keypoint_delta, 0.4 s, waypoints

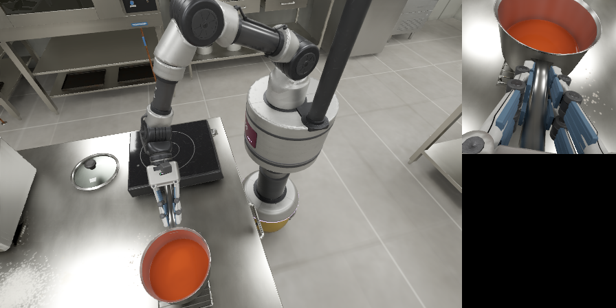R -174 643 290, 20 58 -79, -97 0 -24, 20. Camera 1604, 0 77 63, 100 0 0

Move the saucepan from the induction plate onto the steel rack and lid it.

R499506503482495491521495501
